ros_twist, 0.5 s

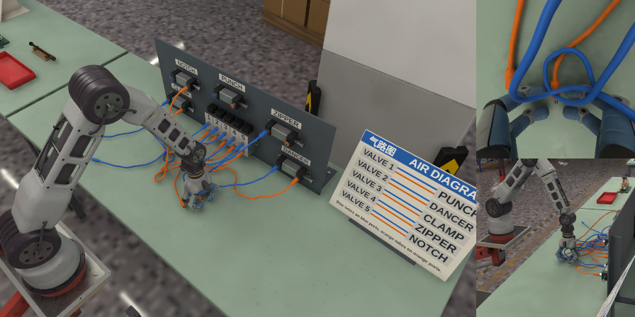R 767 -119 0, -1 -8 -100, 100 -7 0, 21, tips 18 -18 130, 18 19 131, -18 18 130, -18 -18 130. Base. Camera 278 -740 1089, 50 45 -74, 65 -76 -2

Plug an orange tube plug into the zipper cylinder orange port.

twist: {linear: {x: 0.005, y: 0.056, z: -0.001}, angular: {x: 0.00, y: 0.00, z: 0.00}}
gripper: {position: 0.021}
thumb: {thumb_x: 0.000, thumb_y: 0.000, thumb_z: 0.000}
index: {index_x: 0.000, index_y: 0.000, index_z: 0.000}
middle: {middle_x: 0.000, middle_y: 0.000, middle_z: 0.000}
ring: {ring_x: 0.000, ring_y: 0.000, ring_z: 0.000}
cmd_vel: {linear: {x: 0.000, y: 0.000}, angular: {z: 0.000}}
